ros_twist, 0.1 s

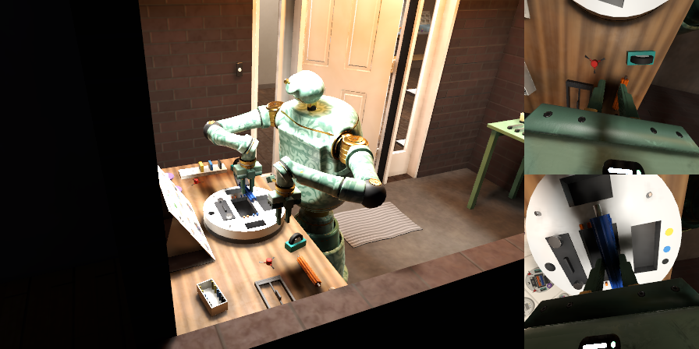R 391 -46 139, 0 0 -100, -98 22 0, 26. L 442 253 179, 0 0 -100, -97 25 0, 24. Base. Camera 1227 1141 1022, -53 -69 -49, -80 60 3

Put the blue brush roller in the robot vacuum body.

right_twist: {linear: {x: 0.003, y: 0.053, z: -0.095}, angular: {x: -0.05, y: -0.02, z: -0.14}}
right_gripper: {position: 0.000}
left_twist: {linear: {x: 0.000, y: 0.000, z: 0.000}, angular: {x: 0.00, y: 0.00, z: 0.00}}
left_gripper: {position: 0.024}
cmd_vel: {linear: {x: 0.000, y: 0.000}, angular: {z: 0.00}}
